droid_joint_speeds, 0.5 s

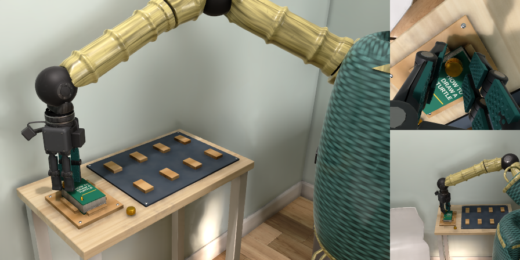R joints 117 -5 58 79 -54 -65 48, 733 264 57, 1 0 -100, 34 -94 0, 32. Torso joints 451. Camera 119 872 551, 38 -83 -40, -90 -43 3

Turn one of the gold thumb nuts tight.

[-0.18, 0.09, 0.25, -0.01, -0.28, -0.19, -1.91, 0.72, -0.002]
